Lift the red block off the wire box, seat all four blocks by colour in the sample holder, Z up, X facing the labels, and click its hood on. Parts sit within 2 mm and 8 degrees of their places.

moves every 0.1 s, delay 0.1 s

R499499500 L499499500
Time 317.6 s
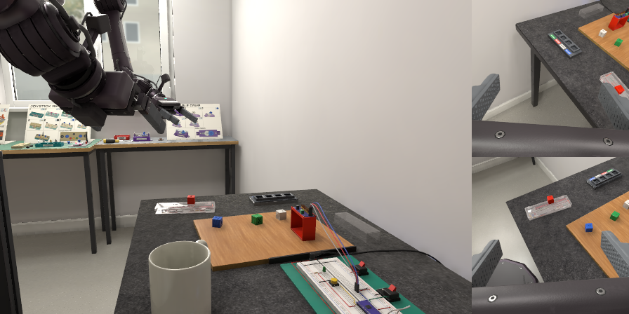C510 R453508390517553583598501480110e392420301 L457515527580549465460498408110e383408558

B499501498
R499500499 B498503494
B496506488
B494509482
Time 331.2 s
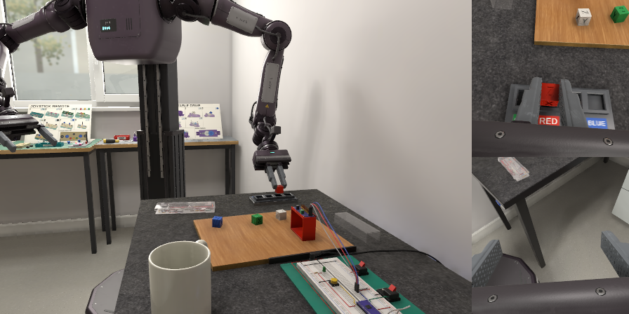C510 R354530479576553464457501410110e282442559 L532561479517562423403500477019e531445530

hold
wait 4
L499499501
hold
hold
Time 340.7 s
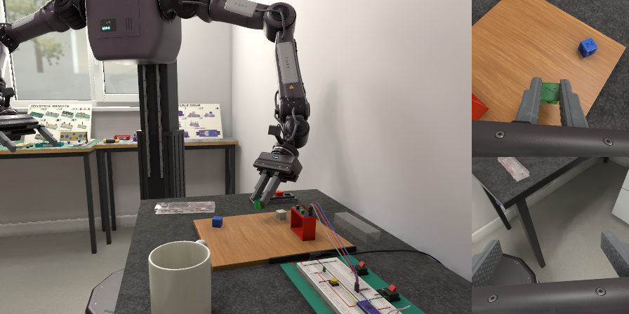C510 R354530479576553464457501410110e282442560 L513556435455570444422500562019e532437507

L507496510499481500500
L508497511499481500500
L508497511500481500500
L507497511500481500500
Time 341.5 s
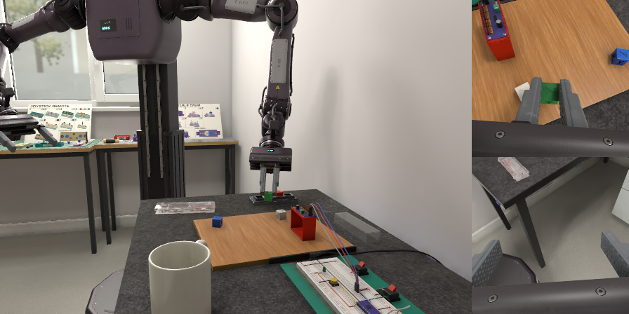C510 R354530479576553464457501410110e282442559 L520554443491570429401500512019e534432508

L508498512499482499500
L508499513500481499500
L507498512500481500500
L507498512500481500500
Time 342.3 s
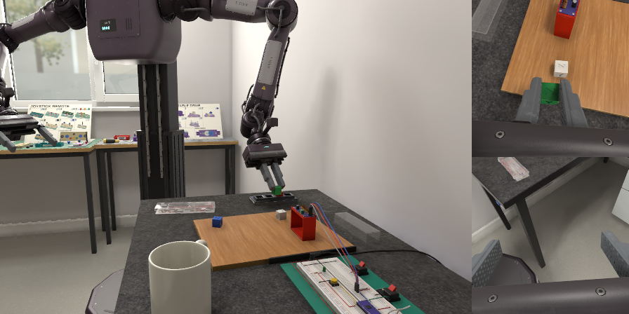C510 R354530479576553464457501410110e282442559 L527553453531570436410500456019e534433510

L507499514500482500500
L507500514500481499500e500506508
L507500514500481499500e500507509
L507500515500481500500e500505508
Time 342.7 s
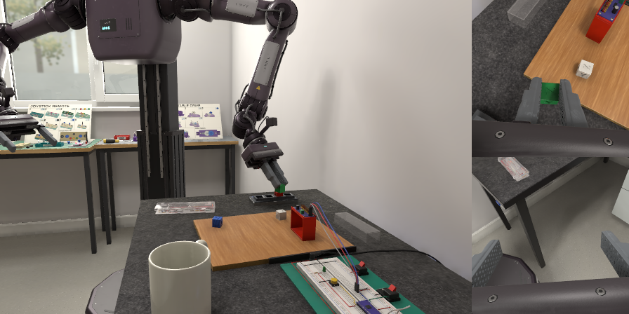C510 R354530479576553464457501410110e282442559 L530553459548570447426500433019e534435512

L507500515500481500500
L506500515500481500500
L506500515500481500500
L506500515500481500500
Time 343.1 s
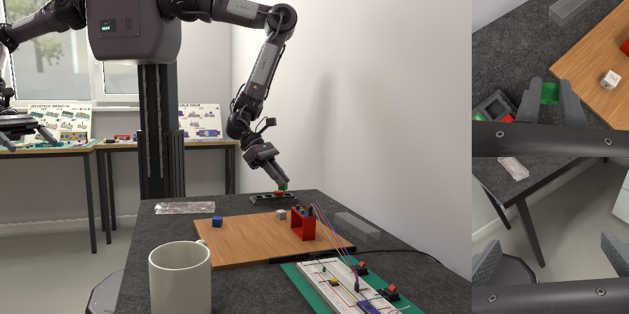C510 R353530479576553464457501410110e282442559 L534554466563570465452500412019e533439518

L506500516500481500500
L506500516500482500500
L506501516500482500500
L505501515500481500500
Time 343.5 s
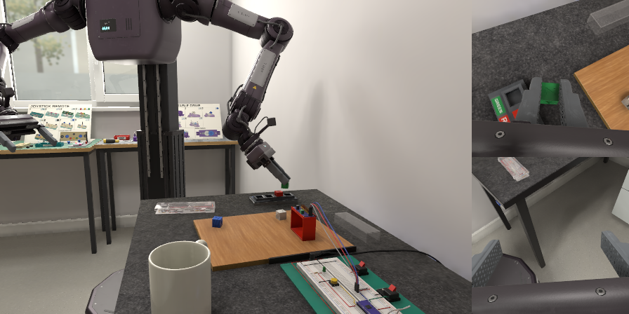C510 R354530479576553464457501410110e282442559 L537554473570570484478500402019e530448533

L505501515500481500500
L505501516500481500500
L504502515500482500500
L504506514500483499500
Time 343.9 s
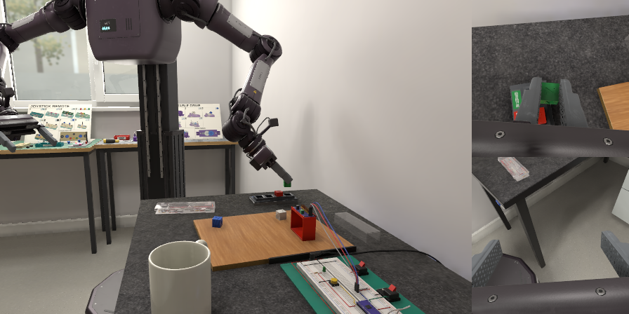C510 R353530479576553464457501410110e282442559 L539555478571570503504500400019e523457541

L503511511500486499500
L502513507500492500500
L501513503
L500508501
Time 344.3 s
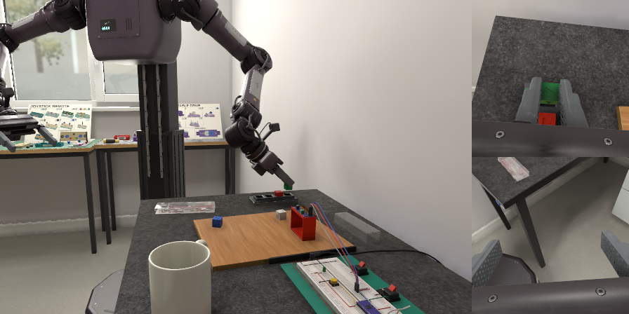C510 R353530479576553464457501410110e282442559 L540559483569570517524500403019e516465544

hold
hold
hold
L500500501500499500500
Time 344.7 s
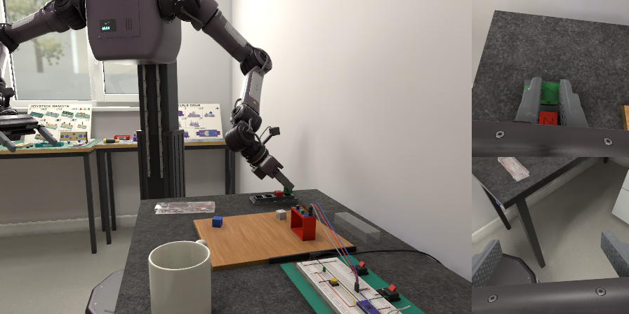C510 R353530479576553464457501410110e282442559 L540561483569570517524500403019e516466543

L500502501
L500503500
L500504500
L501504500
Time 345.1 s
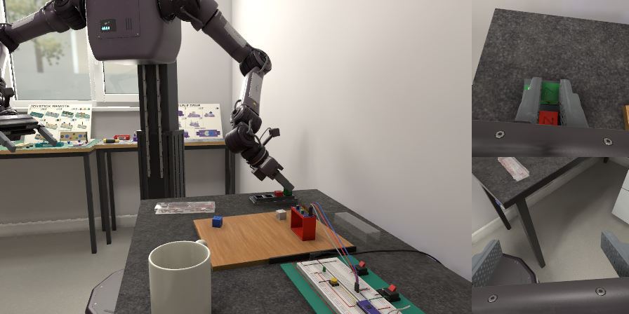C510 R353530479576553464457501410110e282442559 L540562483569570518525500403019e516467542

L500504501
L500503501
L500503501
L500503501
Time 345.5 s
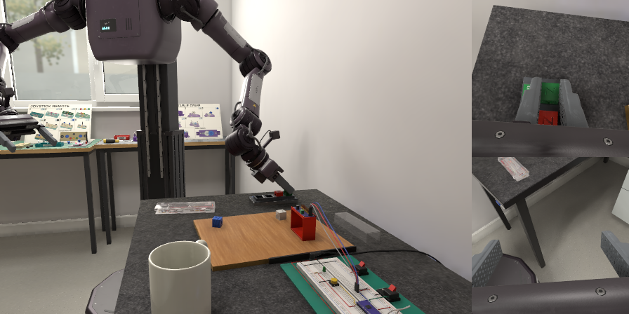C510 R353530479576553464457501410110e282442559 L540564483569570518525500403019e516467541

hold
L500500501
hold
hold
L500500501500500500511
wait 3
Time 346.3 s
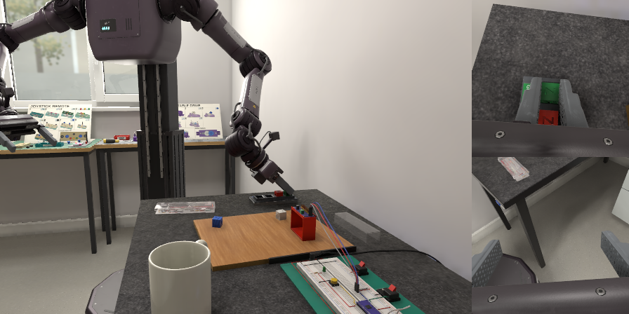C510 R353530479576553464457501410110e282442559 L540564483570570518525500403019e516467540

hold
hold
L500496500500500500514
L500490500
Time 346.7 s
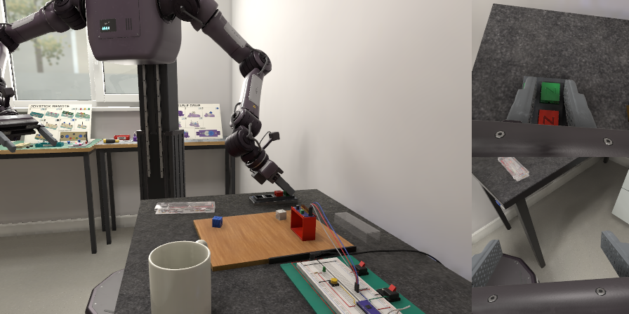C510 R353530479576553464457501410110e282442559 L540565483569570518525500403030e516467541

L500485498500503500500
L499482492500509499500
L498484486500514499500
L497492483500517498500
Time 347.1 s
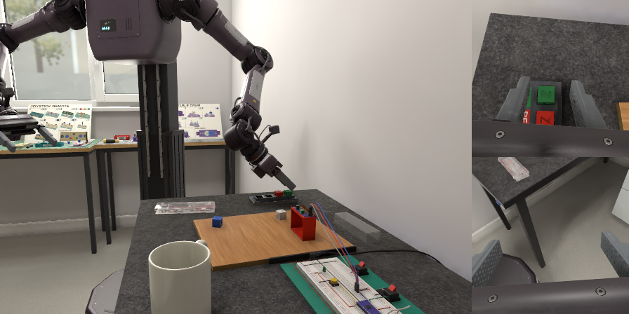C510 R353530479576553464457501410110e282442559 L539558480571569511516500401044e520462541

L496498481500518498500
L496500480500519498500
L495500480499519498500
L495499481499519498500
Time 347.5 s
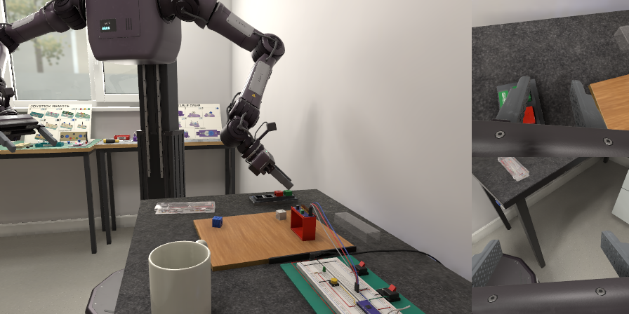C510 R353530479576553464457501410110e282442559 L538557472574567491488500401044e528452527

L495499481500519498500
L495499481500518499500e505484470
L495499481499518499500e502489474
L494499482499519498500e500493479
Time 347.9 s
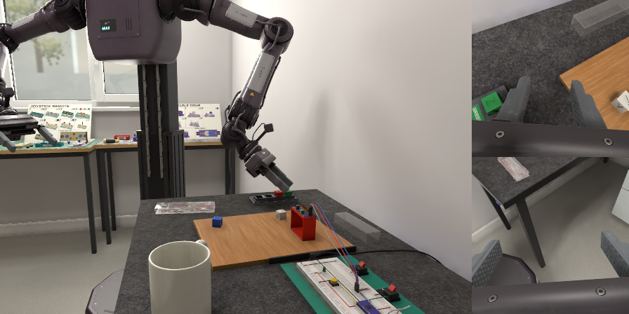C510 R353530479576553464457501410110e282442559 L536557463570565470460500408044e531445513

L495499482499519498500
L495499482498519498500
L494499482498519498500
L493498482498519498500
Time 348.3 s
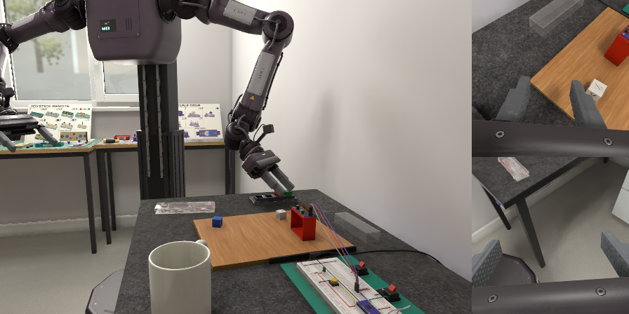C510 R354530479576553464457501410110e282442560 L533557454560562450436500423044e530445508

L493499482498519499500
L492499482498519499500
L492499482498518499500
L493499485498516499500
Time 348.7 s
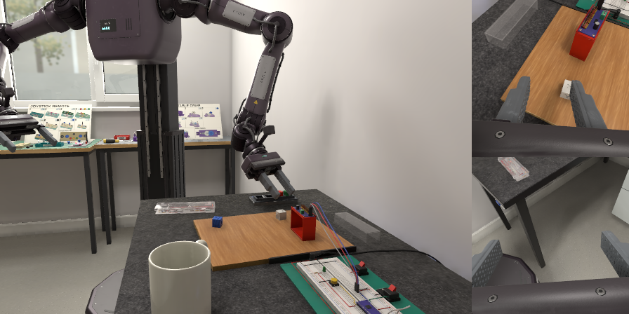C510 R353530479576553464457501410110e282442560 L530556445545559433417500445044e530445507

L495499489499513499500
L497499493499509500500
L498499496499505500500
hold
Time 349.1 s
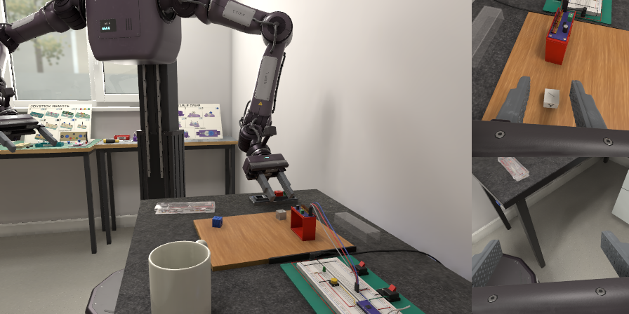C510 R354530479576553464457501410110e282442560 L528556441533558426409500459044e530445507

hold
hold
L500503500
L500507498
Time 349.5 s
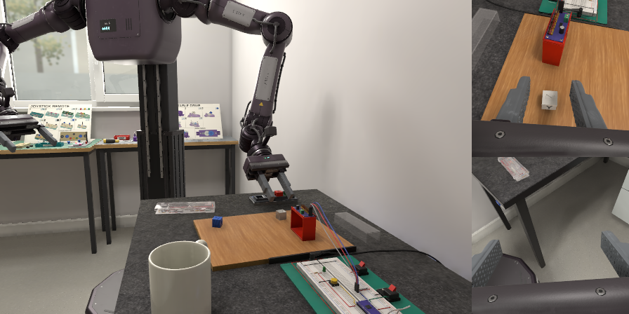C510 R354530479576553464457501410110e282442560 L528557440532557425408500461044e530446507

L501514496500499500500
L501518496
L500515498
L500510500
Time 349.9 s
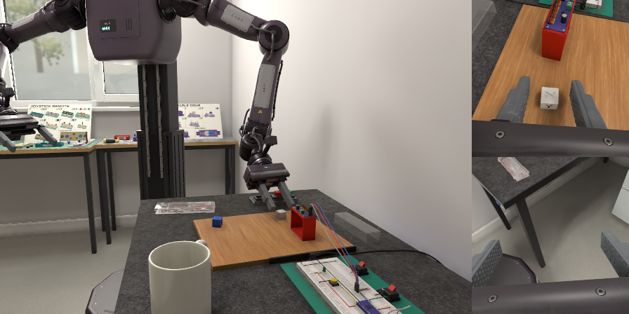C510 R354530479576553464457501410110e282442560 L528564438533557425408500460044e527452508

hold
hold
L500499501
L500500501500500500460
L500500501500500500460
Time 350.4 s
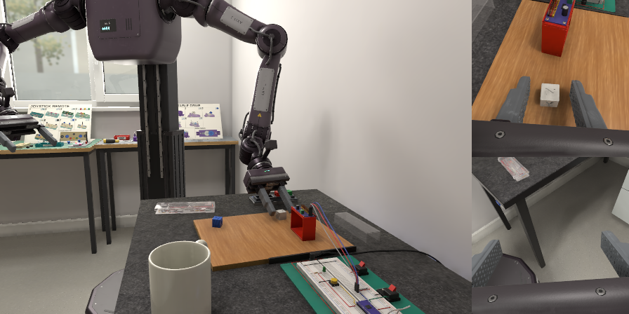C510 R354530479576553464457501410110e282442560 L528565438533557425408500460044e526454508

L500499501500500500460
L500499501500500500462
hold
hold
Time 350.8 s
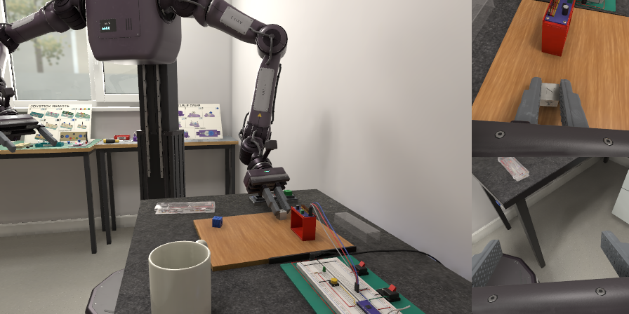C510 R353530479576553464457501410110e282442560 L528565439533558425408500460019e526454508

L500497501
L499494501
L500489501
L500483501
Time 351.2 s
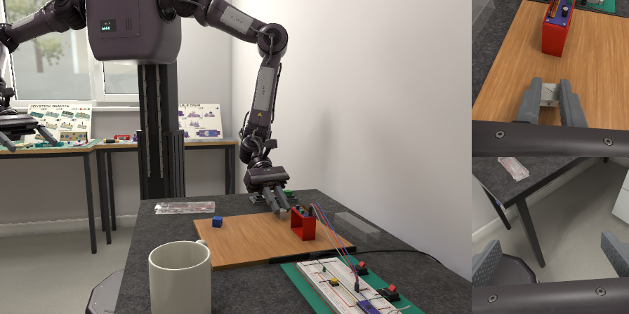C510 R354530479576553464457501410110e282442560 L528564439533558425408500460019e527453508

L500483500
L500487500
L499492501
hold
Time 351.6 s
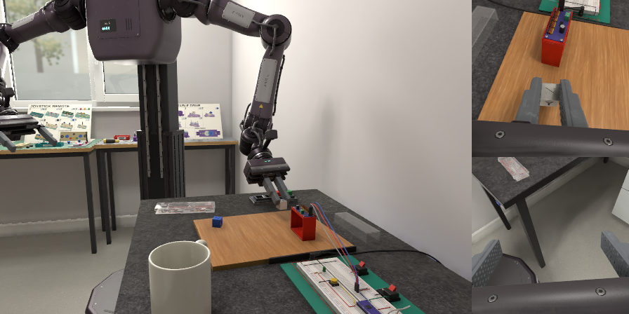C510 R354530479576553464457501410110e282442560 L528557438533558425408500460019e530446507

L500499501
hold
hold
L500499503500497500500
L500499506500495500500
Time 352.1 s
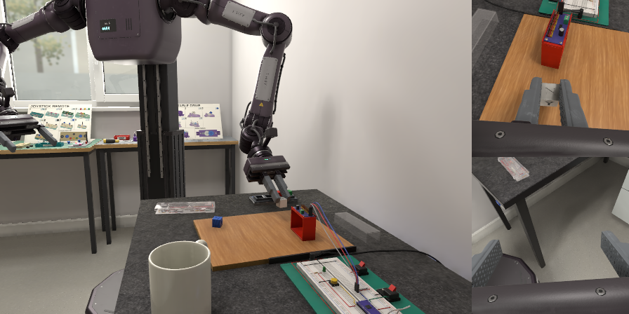C510 R354530479576553464457501410110e282442560 L528557439533558425409500459019e530446507

L500499510500491500500
L500499513500487500500
L500499516500484500500
L500498517500482500500
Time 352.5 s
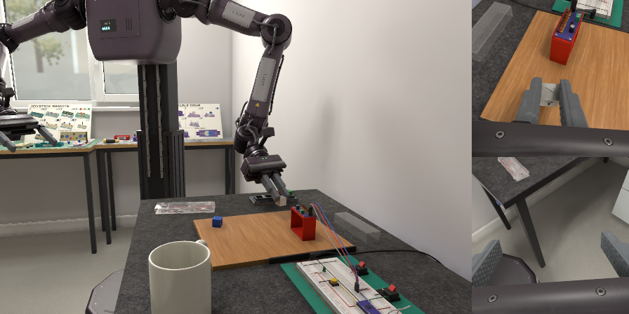C510 R354530479576553464457501410110e282442560 L528557443545558432416500445019e529448508

L500498518500481500500
L500499519500481500500
L500498520500481500500
L499498520500482500500
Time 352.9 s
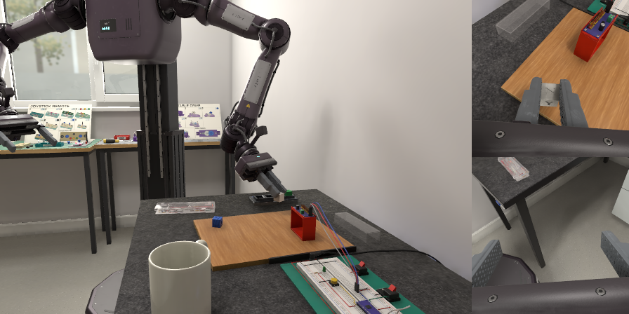C510 R353530479576553464457501410110e282442560 L529556450560558445432500426019e528450509

L499499519500482499500
L499499519500481499500
L499498520500481500500
L499498520500481500500
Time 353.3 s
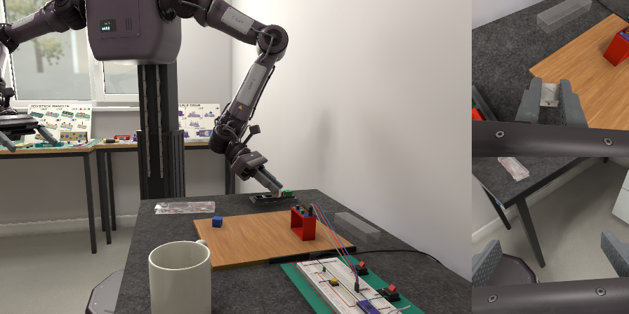C510 R353530479576553464457501410110e282442560 L528556458573558464456500410019e527454511

L498499520500482500500
L498499520500482500500
L498499520500481500500
L498499520500481500500
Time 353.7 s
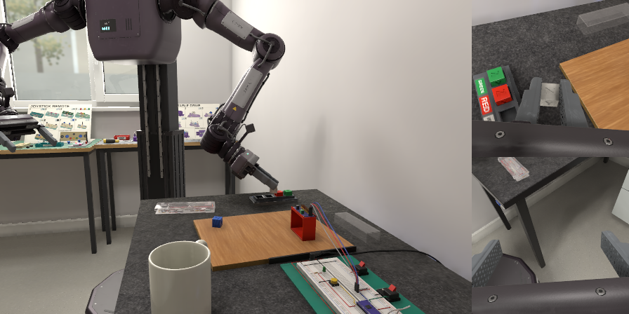C510 R353530479576553464457501410110e282442560 L527556467580558486482500402019e524460517

L497498520500482500500
L497499520500482499500
L498505518500483499500
L498510515500486500500
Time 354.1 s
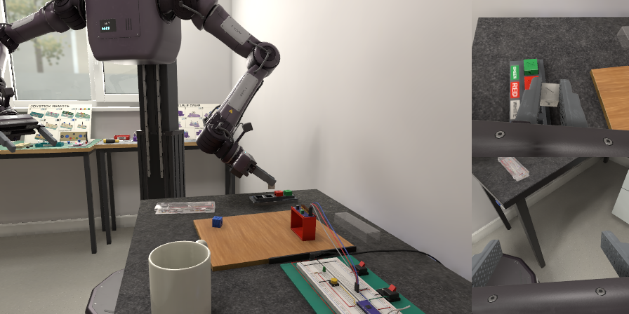C510 R353530479576553464457501410110e282442560 L526556476581558512514500401019e519467523

L498512510500492500500
L499512504
L499508501
L500502500
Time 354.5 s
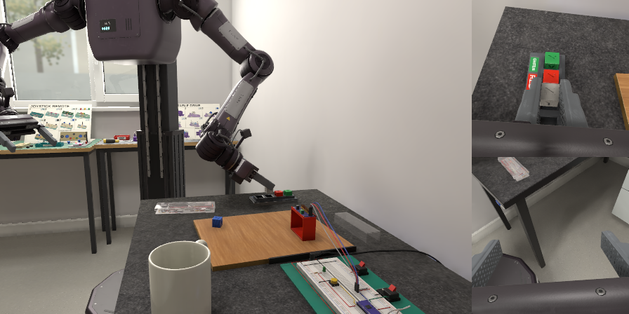C510 R353530479576553464457501410110e282442560 L525560480579557520524500403019e515471524

hold
hold
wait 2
L501500500
L502500500
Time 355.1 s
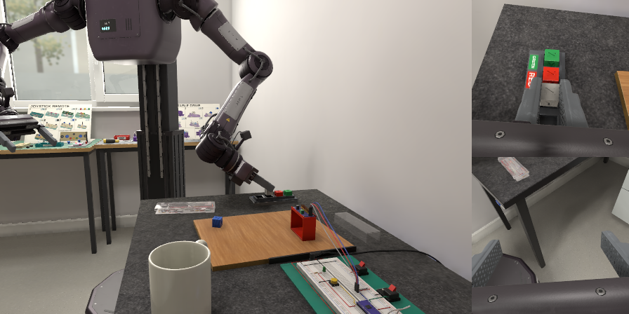C510 R353530479576553464457501410110e282442560 L525561479579558520524500403019e515471524

hold
hold
hold
L500500501500499500500
L499502501
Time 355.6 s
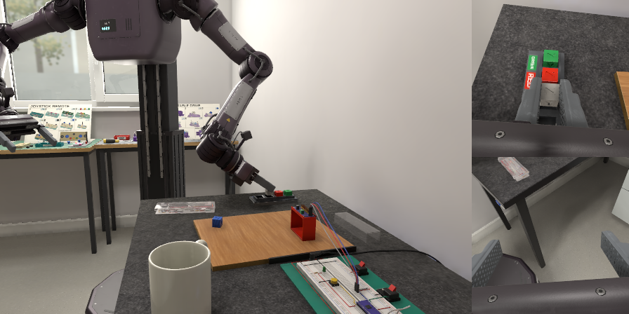C510 R353530479576553464457501410110e282442560 L526561479579558520525500403019e515471524

L499503501
L500504501
L501504501
L500503501
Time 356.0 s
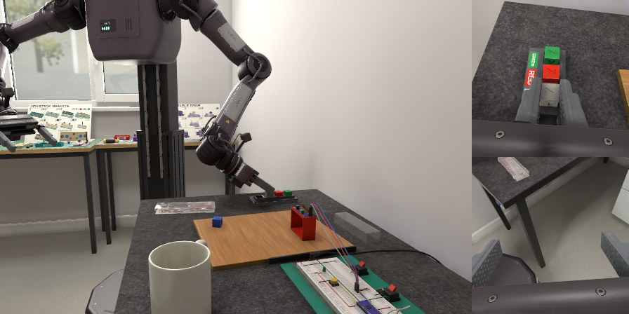C510 R353530479576553464457501410110e282442560 L526563479579557521525500403019e514473524

L500504501499500501500
L500504501
L500503501
hold
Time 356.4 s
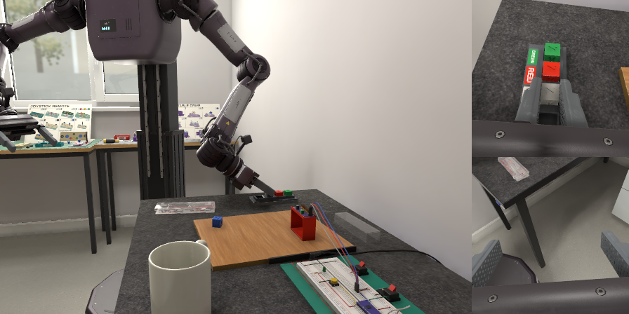C510 R353530479576553464457501410110e282442560 L526564479579558520525500403019e513473524

hold
L500500501500500500511
hold
hold
hold
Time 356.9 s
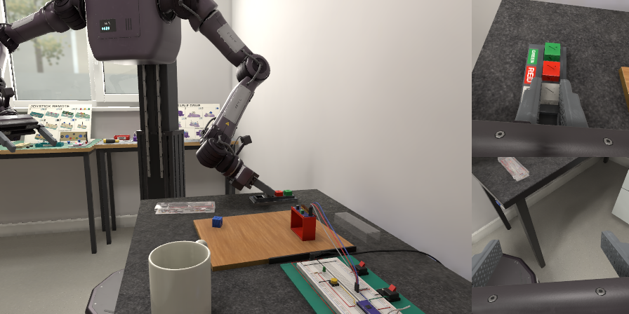C510 R353530479576553464457501410110e282442560 L525564479579558520525500403024e513473524

hold
hold
L500496500500500500514
L500491500
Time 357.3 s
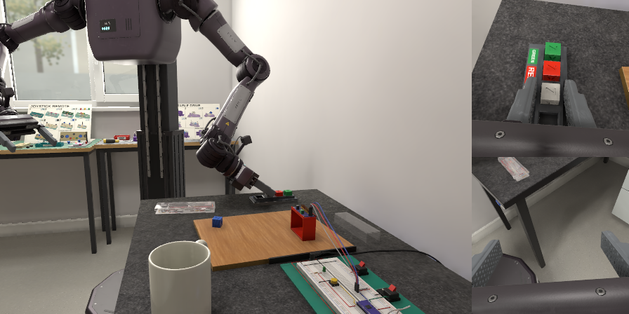C510 R353530479576553464457501410110e282442560 L525564479579558520525500403044e513473524

L501486497500503500500
L503482490500507500500
L504485483500512500500
L503492478500516500500
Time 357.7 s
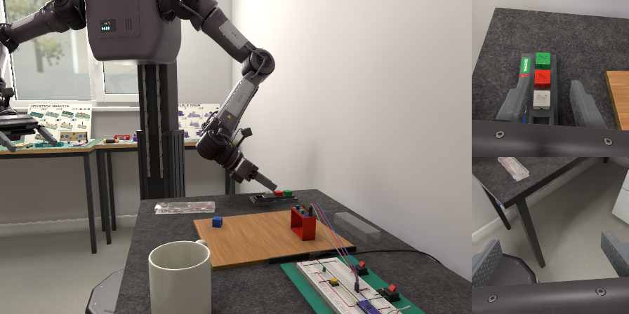C510 R353530479576553464457501410110e282442560 L526558476580558514517500402044e517469523

L503497476500518500500
L502499476500518500500
L500500477500518500500
L499500478500518501500
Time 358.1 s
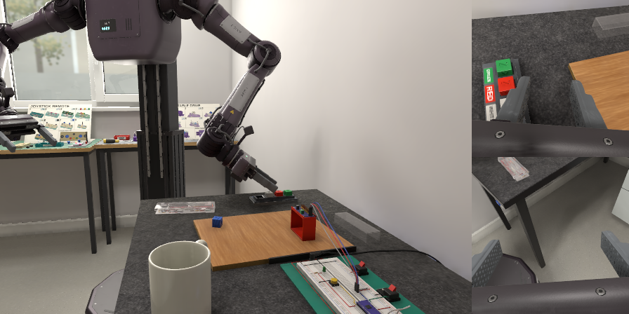C510 R353530479576553464457501410110e282442560 L527557465581558492490500400044e521464519

L497499479499518501500e505490488
L495499480499518500500
L494499481500518500500
L493499482500518500500
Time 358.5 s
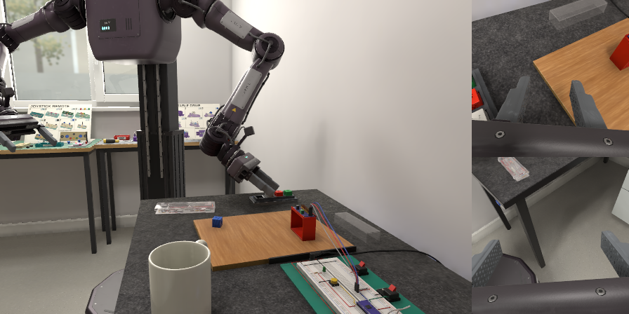C510 R353530479576553464457501410110e282442559 L525557455575558468460500408044e524458511

L490499483500518500500
L488499484500519500500
L487499486500519501500
L486499487500518501500
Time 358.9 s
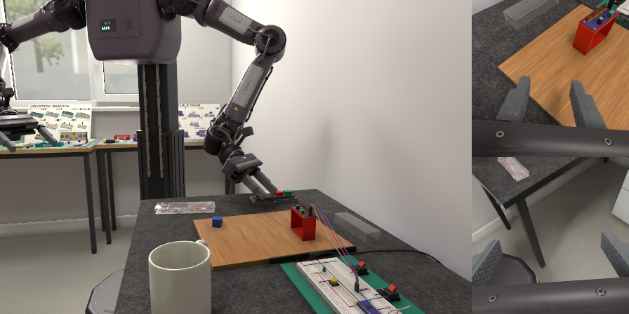C510 R353530479576553464457501410110e282442559 L521557448565558451439500421044e525455506

L483500488500518500500
L482499488499518500500
L483499489500518500500
L483499489500518500500
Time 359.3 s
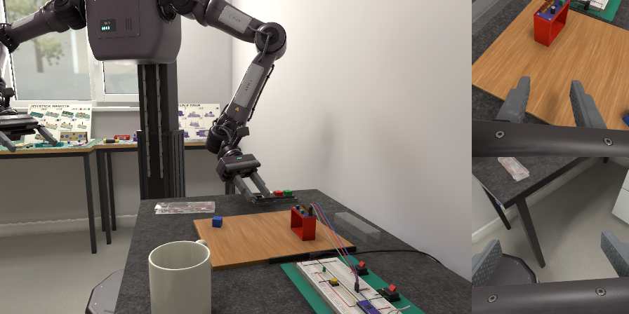C510 R353530479576553464457501410110e282442560 L512557442546558433418500443044e525453503

L482499489500518500500
L482499490500518500500
L482499490500518501500
L482500490500518501500
